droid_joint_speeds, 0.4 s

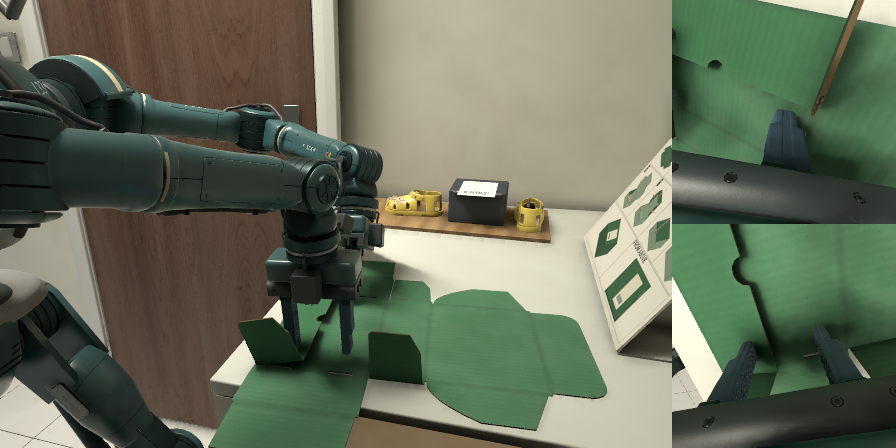R joints 94 6 -108 71 -81 73 -27, 513 10 26, 4 1 -100, 100 0 4, 59. L joints 73 43 -82 83 -81 69 -145, 523 165 15, 2 -43 -90, 0 90 -43, 0. Torso joints 345. Base. Camera 671 -523 382, -23 92 -33, 97 23 -3

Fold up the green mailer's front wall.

[0.10, 0.03, 0.04, 0.09, 0.04, 0.08, 0.04, 0.37, 0.00, 0.01, 0.00, 0.02, 0.00, 0.00, 0.01, 1.00, 0.000, 0.000, 0.000, 0.000]
